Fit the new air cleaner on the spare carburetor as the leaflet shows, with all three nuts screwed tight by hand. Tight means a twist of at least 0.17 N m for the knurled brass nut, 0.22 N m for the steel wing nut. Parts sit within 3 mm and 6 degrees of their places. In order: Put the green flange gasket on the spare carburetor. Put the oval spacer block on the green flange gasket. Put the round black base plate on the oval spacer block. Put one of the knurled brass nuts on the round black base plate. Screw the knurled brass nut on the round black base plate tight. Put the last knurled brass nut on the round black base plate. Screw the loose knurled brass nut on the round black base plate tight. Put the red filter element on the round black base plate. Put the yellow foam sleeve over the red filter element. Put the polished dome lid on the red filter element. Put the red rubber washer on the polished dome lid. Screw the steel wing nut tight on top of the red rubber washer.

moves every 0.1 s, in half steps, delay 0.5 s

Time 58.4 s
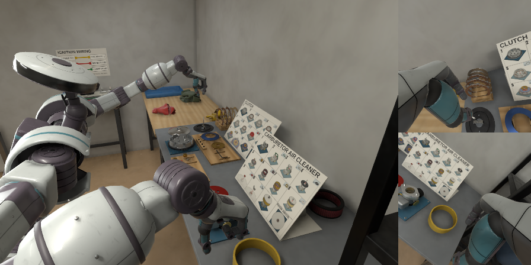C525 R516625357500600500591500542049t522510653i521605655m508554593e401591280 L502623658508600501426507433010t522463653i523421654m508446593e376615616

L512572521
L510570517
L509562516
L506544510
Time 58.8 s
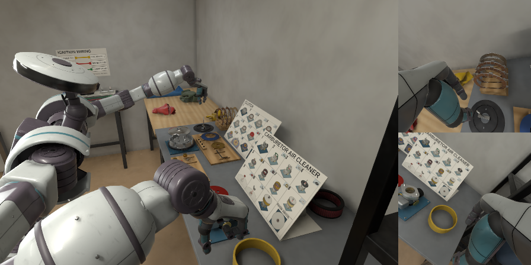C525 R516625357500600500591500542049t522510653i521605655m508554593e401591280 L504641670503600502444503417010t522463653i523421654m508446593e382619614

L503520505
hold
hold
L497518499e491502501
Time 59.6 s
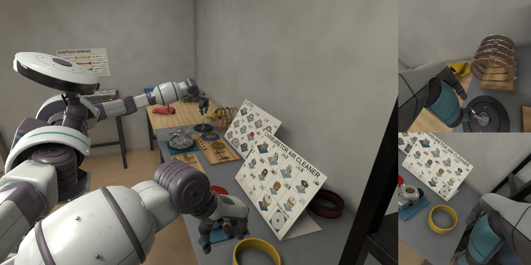C525 R516625357500600500591500542049t522510653i521605655m508554593e401591280 L507661676502600502446503416010t522463653i523421654m508446593e385625613

L501522497
L500510500
L500504500
hold
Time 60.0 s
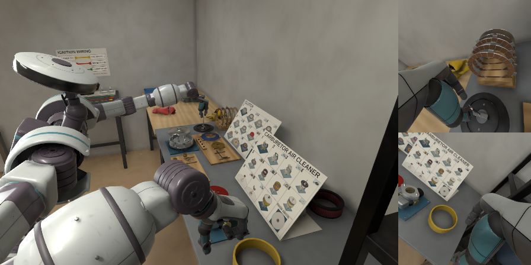C525 R516625357500600500591500542049t522510653i521605655m508554593e401591280 L506668677502600503446503416010t522463653i523421654m508446593e383627613

hold
hold
hold
hold
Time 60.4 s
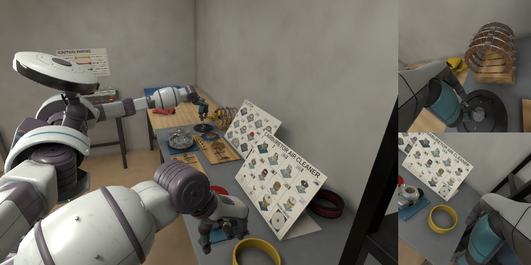C525 R516625357500600500591500542049t522510653i521605655m508554593e401591280 L506672677502600503446503416010t522463653i523421654m508446593e383628612

L501500502
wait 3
Lt500497500i500502500
Lt500495500i500503500
hold
Lt500496500i501503500
Lt500497500i501503500
Lt499497500i500503500
Lt500496500i500503500
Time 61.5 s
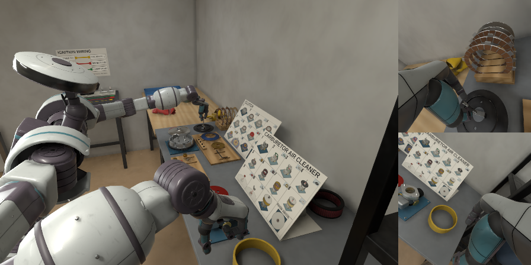C525 R516625357500600500591500542049t522510653i521605655m508554593e401591280 L506672677502600503446503416008t522462653i523421654m508446593e383628612

Lt500496500i500503500
Lt500501500i500504500
hold
Li501504500
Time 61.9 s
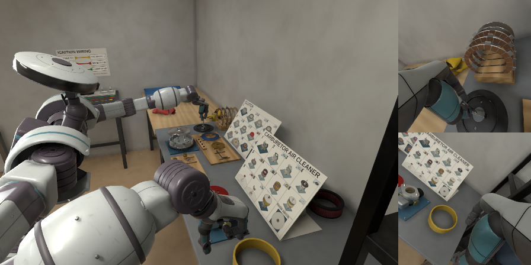C525 R516625357500600500591500542049t522510653i521605655m508554593e401591280 L506672677502600503446503416002t522457653i524425655m508446593e383628612

Li500504500
Li500504500
Lt500497499i500501499m500500499
Lt501493498i501504498m500500497
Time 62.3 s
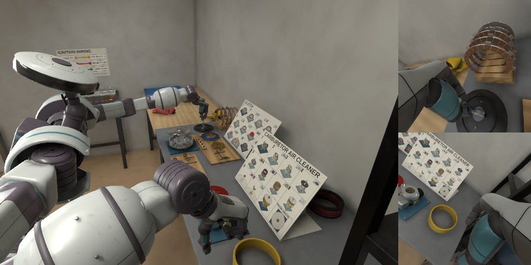C525 R516625357500600500591500542049t522510653i521605655m508554593e401591280 L506672677502600503446503416000t521455653i524429655m508446593e383628612

Lt501489497i501508496m500501496
Lt501488497i502510496m500500496
Lm501500496
Lm501500496
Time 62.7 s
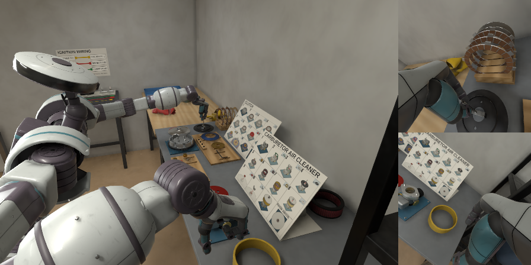C525 R516625357500600500591500542049t522510653i521605655m508554593e401591280 L506672677502600503446503416000t521457653i525433655m508446593e383628612

Lm500500496
Li501510497m500500496
L500494500
L500486500m500500496
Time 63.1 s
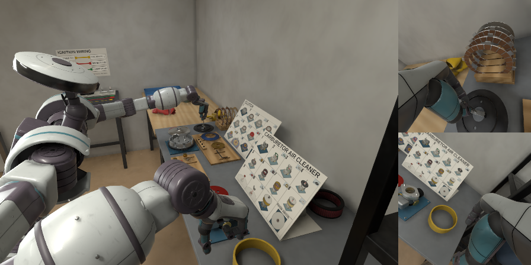C525 R516625357500600500591500542049t522510653i521605655m508554593e401591280 L506673677502600503446503416000t521454653i525433654m508446588e383628612

L500476500t502489497i502511496m500500496
L499468498
L499460498m500499498
L500454500
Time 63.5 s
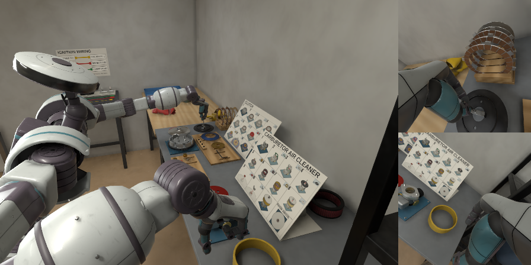C525 R516625357500600500591500542049t522510653i521605655m508554593e401591280 L506672677502600503446503416000t521454653i525433654m509446583e383628612

L500462500
L500480500
hold
hold
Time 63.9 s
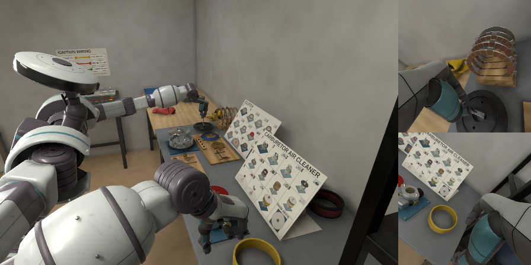C525 R516625357500600500591500542049t522510653i521605655m508554593e401591280 L506666677502600503446503416000t521454653i525433654m509445579e383626613

hold
hold
L499466491
L500432484
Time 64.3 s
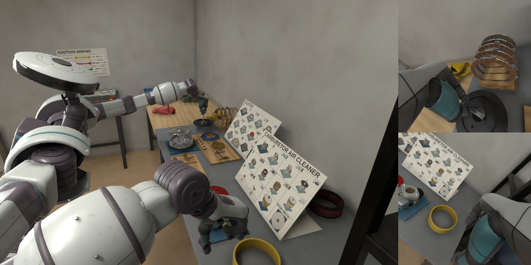C525 R516625357500600500591500542049t522510653i521605655m508554593e401591280 L506661677502600503446503416000t521454653i525433654m509445579e384625613

L501408481e503464505
L500404477
L501408462500502500500
L502422448500504500500
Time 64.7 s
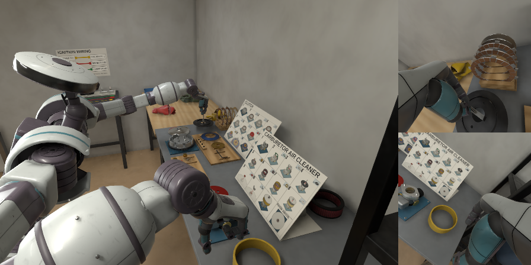C525 R516625358500600500591500542049t522510653i521605655m508554593e401591280 L506659676502600502446503416000t521454653i525433654m509445579e384624613

L503450426500510500500
L505472409498516501500
L506490402498518501500e486502504
L507496401498516501500e488502503
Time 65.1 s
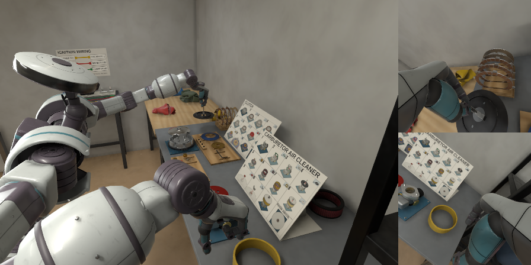C525 R516625357500600500591500542049t522510653i521605655m508554593e401591280 L506639670503600503446504416000t521454653i525433654m509445579e385617614

L506502399498516501500e491506501
L506500399498516501500e496504500
L506500399497518499500
L506500399497518499500t504489496
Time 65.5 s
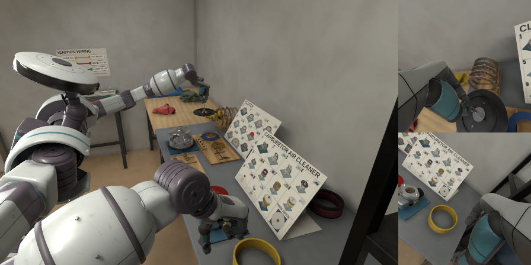C525 R516625357500600500591500542049t522510653i521605655m508554593e401591280 L508632652503600503438504422000t521454653i525433654m509445579e382617615

L506498399498516501500
L506500399498516501500
L508500398498516501500e514504496
L508500398498516501500
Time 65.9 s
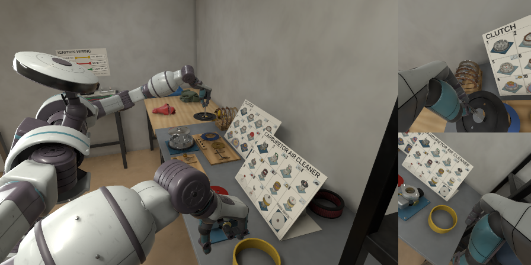C525 R516625357500600500591500542049t522510653i521605655m508554593e401591280 L509632631503600503428504430000t521454653i525433654m509445579e380618615

L506498399496518500500
L505500400497518502500
L507498401498516501500
L509498400499516498500e535502489
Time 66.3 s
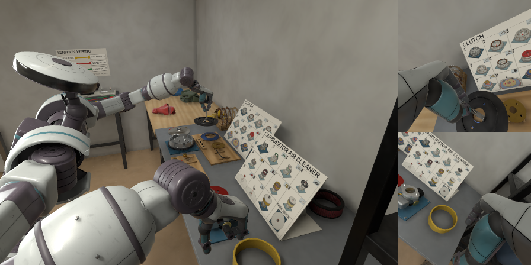C525 R516625357500600500591500542049t522510653i521605655m508554593e401591280 L511632609504600502421504439000t521454652i525433654m509445579e382620614

L507500401497516499500
L505498400498516501500
L505498400498516501500
L506498399500518500500
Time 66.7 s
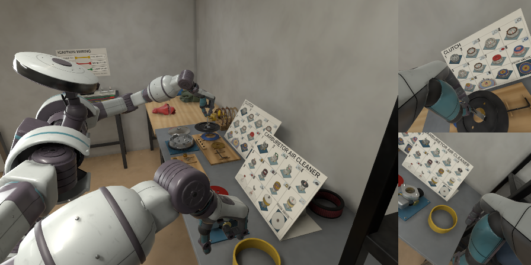C525 R516625357500600500591500542049t522510653i521605655m508554593e401591280 L512632587504600501414504450000t522454652i525433654m509445579e388622612

L506500399500518500500e546504480
L506498399498516501500e548502479
L507498401498516501500e552504474
L506500399498516501500e552508474
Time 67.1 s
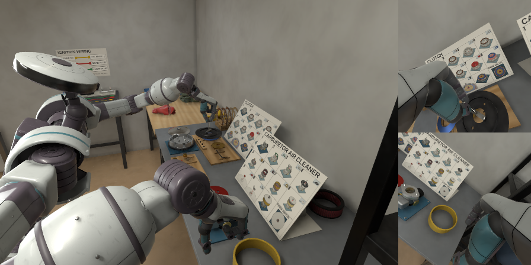C525 R516625357500600500591500542049t522510653i521605655m508554593e401591280 L514632565504600500408504460000t522454652i525433654m509445579e396623609

L507498401499516498500
L506498399499516498500
L506498399498516501500
L506498399498518501500
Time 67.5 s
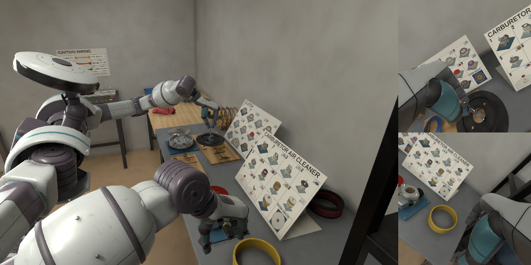C525 R516625357500600500591500542049t522510653i521605655m508554593e401591280 L515632543504600499404504472000t522454652i525433654m509445579e407625604

L507498401500518500500e556500461
L506498402499516498500e556500456
L505498400497516499500e556500453
L506500399498516501500e557500451
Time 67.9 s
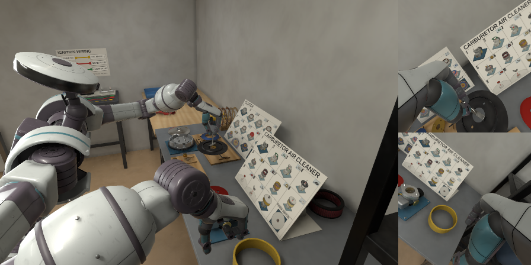C525 R516625357500600500591500542049t522510653i521605655m508554593e401591280 L517632521504600498401504484000t522454652i525433654m509445579e420626597

L506500399500516500500e557500446
L506498399499516498500e554500446
L506498399499516498500
L506498402499516498500
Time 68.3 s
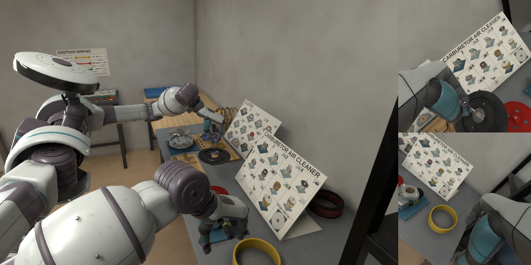C525 R516625357500600500591500542049t522510653i521605655m508554593e401591280 L519632500504600497400504497000t522454652i525433654m509445579e432627588

L506498402499518498500
L506498399497518499500
L506498399498516501500e545492434
L507498401500516500500e542488434
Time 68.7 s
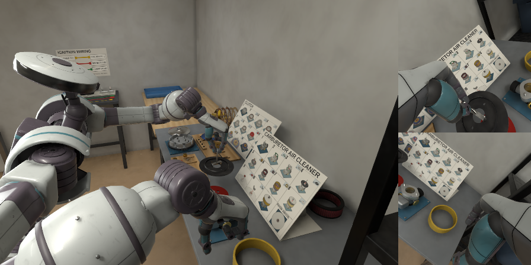C525 R516625357500600500591500542049t522510653i521605655m508554593e401591280 L520632478504600497400504509000t522454652i525433654m509445579e445626575

L505500400499516498500e538494434
L505506405499516498500e533504437
L504520428499510498500e522510450
L503532454e511516471
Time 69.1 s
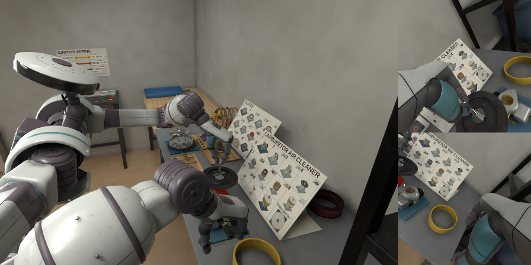C525 R516625357500600500591500542049t522510653i521605655m508554593e401591280 L522632456503600496402504521000t522454652i525433654m509445579e455626561

L500524479
hold
L498498501
hold
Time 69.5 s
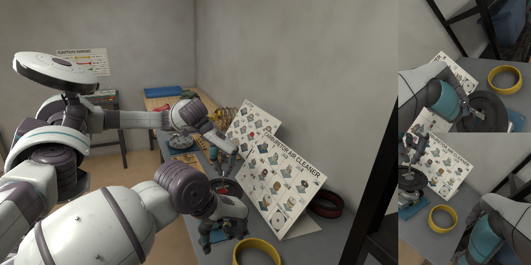C525 R516625357500600500591500542049t522510653i521605655m508554593e401591280 L523634436503600496405504531000t522454652i525433654m509445579e463625547

L500502500
L501510502500502500500
L500520504
L499524505
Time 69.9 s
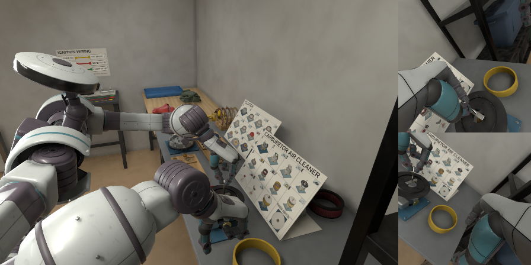C525 R516625357500600500591500542049t522510653i521605655m508554593e401591280 L523637434504600496405505531000t522454652i525433654m509445579e463627546

L499522503498502501500
L501514502
L501504502500500500500
hold
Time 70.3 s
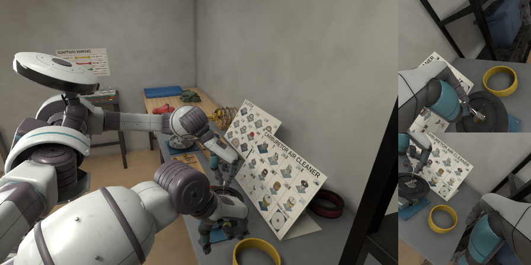C525 R516625357500600500591500542049t522510653i521605655m508554593e401591280 L523640434504600496405505532000t522454652i525433654m509445579e463629546

hold
L500502500
L501504502
L501506502
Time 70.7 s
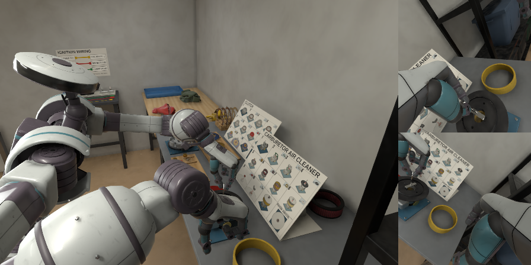C525 R516625357500600500591500542049t522510653i521605655m508554593e401591280 L523643434503600495406505533000t522454652i525433654m509445579e461631547

L501506502
L500506500
L500506500
hold
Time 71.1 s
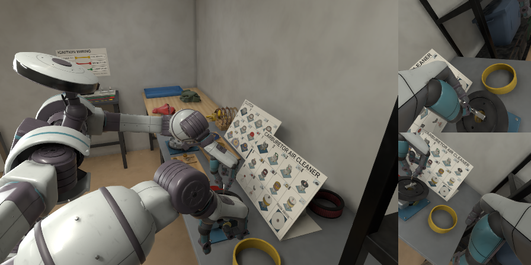C525 R516625357500600500591500542049t522510653i521605655m508554593e401591280 L523644434503600495406505533000t522454652i525433654m509445579e461631547

hold
hold
L497506499
L499510498
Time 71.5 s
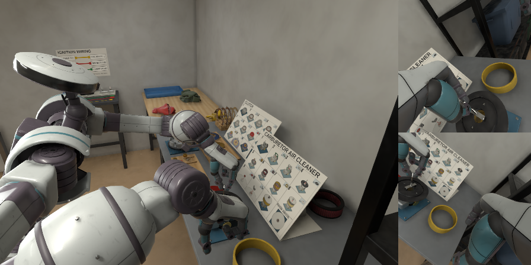C525 R516625357500600500591500542049t522510653i521605655m508554593e401591280 L524645435503600495406505533000t522454652i525433654m509445579e461632548

L500514500
L500512500
hold
hold
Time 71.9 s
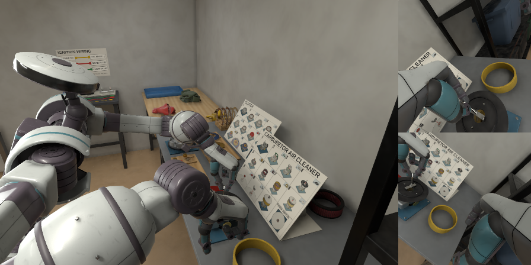C525 R516625357500600500591500542049t522510653i521605655m508554593e401591280 L523646435503600495406505533000t522454652i525433654m509445579e461633548

hold
L500502500t502491498i501508498
Lt501497499i501503499
Lt500501500i500499500
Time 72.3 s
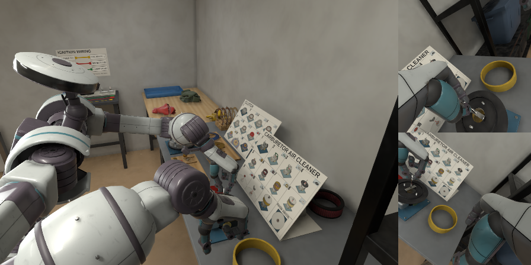C525 R516625357500600500591500542049t522510653i521605655m508554593e401591280 L523648435503600495406505533000t522454652i525433654m509445579e460634548

hold
Lt500501500
Li500499500
Lt500503500i499497500
Lt501508500i499490500m500500502
Lt500510500i498488500m500500505
Lt500507500i499491500m500503507
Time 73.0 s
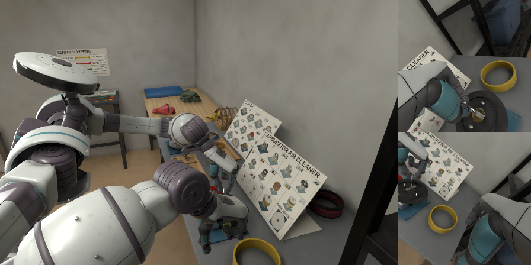C525 R516625357500600500591500542049t522510653i521605655m508554593e401591280 L523649434503600495406505533000t521456653i525432655m509445579e460635548

Lt500503500m500501509
Lm500499505
L500498500m500499505
L500486500
L500472500m500500503
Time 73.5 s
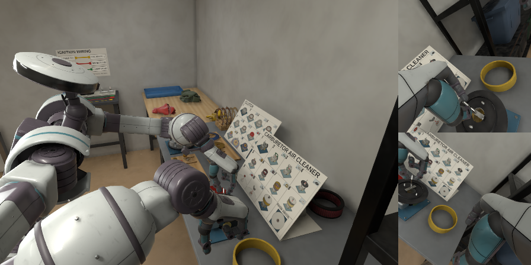C525 R516625357500600500591500542049t522510653i521605655m508554593e401591280 L523649435503600495406505533010t522464653i524422655m509445582e460635548

L499462498m500500502e508472498
L499456498e510468497
L500456500e510470497
L501464502
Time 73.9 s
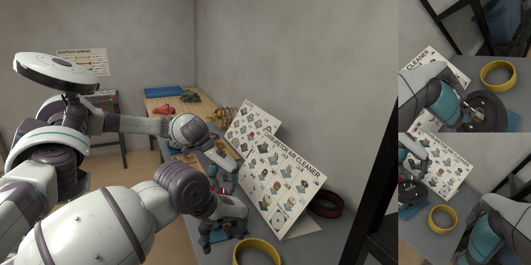C525 R516625357500600500591500542049t522510653i521605655m508554593e401591280 L523648435503600495406505533012t522465653i523419655m509446590e460634548

L500478500
hold
hold
hold
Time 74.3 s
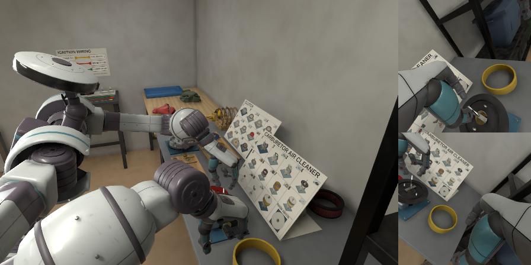C525 R516625357500600500591500542049t522510653i521605655m508554593e401591280 L523640434504600495406505533012t522465653i523419655m509446592e462628547

Ri501501500m500500501
Rt500495501i503508501m499501514
Rt500486501i506512501m498512538
Rt500481500i509519500m499547556
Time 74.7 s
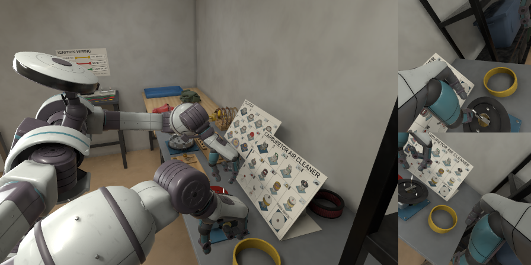C525 R516625357500600500591500542049t522510653i521605655m508554593e401591280 L523636434503600495406505533012t522465653i523419655m509446592e463626547

Rt500482498i508517498m501572545
Ri507511498m502562522
Rm502530502
Rm501511499
Ri500501500
L497498523499502498500
